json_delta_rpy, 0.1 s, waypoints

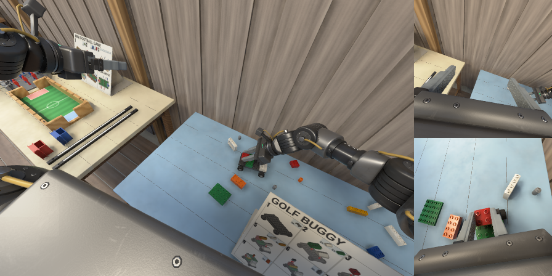R 572 37 80, -4 64 -77, 100 7 0, 30. L 425 474 492, 88 -3 -48, -3 -100 2, 110. Base. Camera 120 31 718, 58 25 -78, 40 -92 0

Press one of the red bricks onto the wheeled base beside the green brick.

{"right": {"position": {"x": 6.8, "y": 7.8, "z": -1.6}, "rotation": {"roll": -0.1, "pitch": 0.2, "yaw": -0.7}, "grip": 0.00}, "left": {"position": {"x": 0.3, "y": 0.2, "z": -0.3}}}
